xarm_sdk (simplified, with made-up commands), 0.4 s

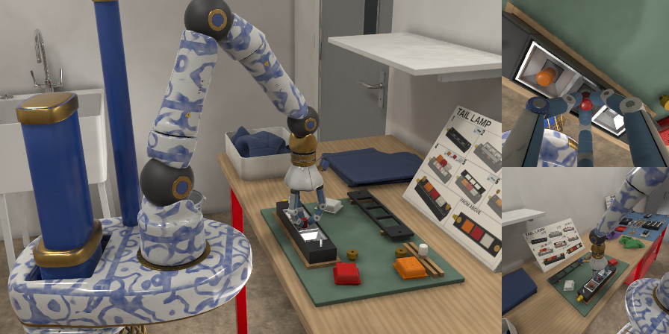R 358 159 62, 1 -1 -100, 34 -94 1, 12, tips 0 -13 145, 13 8 145, -12 7 145. Base. Camera 243 -1056 676, -1 93 -36, 100 0 -3
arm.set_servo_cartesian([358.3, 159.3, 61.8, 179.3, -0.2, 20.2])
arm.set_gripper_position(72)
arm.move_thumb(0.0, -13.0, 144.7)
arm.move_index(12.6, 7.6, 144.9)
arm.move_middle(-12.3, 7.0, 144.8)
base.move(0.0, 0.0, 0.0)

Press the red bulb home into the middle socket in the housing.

arm.set_servo_cartesian([358.1, 159.3, 48.2, 179.2, 0.0, 20.1])
arm.set_gripper_position(0)
arm.move_thumb(0.0, 4.2, 134.6)
arm.move_index(-11.0, -5.9, 128.1)
arm.move_middle(10.4, -6.1, 128.3)
base.move(0.2, 0.0, 0.0)
